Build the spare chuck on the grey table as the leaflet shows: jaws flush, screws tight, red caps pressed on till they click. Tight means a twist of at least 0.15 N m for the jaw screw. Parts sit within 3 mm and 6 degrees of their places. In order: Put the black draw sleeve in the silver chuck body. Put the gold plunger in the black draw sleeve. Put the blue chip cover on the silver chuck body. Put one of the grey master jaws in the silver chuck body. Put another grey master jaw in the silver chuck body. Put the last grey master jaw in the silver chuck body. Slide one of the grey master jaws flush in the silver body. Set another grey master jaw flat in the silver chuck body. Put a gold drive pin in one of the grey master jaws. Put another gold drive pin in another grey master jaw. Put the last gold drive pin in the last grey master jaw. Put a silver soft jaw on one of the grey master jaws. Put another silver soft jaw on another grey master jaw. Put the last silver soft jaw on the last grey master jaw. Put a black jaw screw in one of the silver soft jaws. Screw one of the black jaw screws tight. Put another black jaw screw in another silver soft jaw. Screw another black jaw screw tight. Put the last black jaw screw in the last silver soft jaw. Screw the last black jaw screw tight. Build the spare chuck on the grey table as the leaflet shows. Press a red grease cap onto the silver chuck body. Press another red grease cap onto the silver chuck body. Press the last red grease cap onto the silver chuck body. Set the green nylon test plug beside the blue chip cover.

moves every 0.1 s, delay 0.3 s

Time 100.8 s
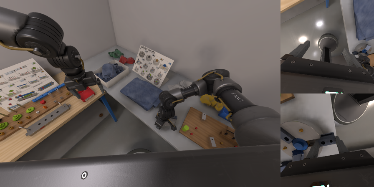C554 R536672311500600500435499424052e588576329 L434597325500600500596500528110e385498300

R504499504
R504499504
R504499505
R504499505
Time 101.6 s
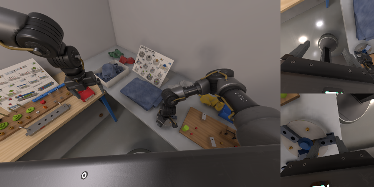C554 R539672314500600499433500426052e591575328 L434597325500600500596500528110e385498300

R504499505e504496500
R504499504e504496500
R504499503e504496500
R504499503e503497500
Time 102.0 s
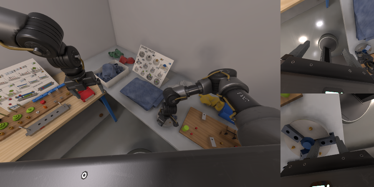C554 R541672317500600500433500426052e594574328 L434597325500600500596500528110e385498300

R503499503
hold
hold
hold
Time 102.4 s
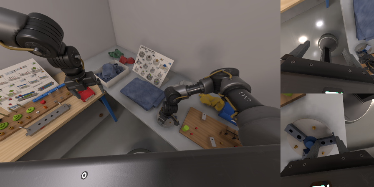C554 R542672318500600500433500426052e595573328 L434597325500600500596500528110e385498300

R500500500500500500510
R500498500500500500504
R500489500
R500479500501500500496
R501475501501497500500
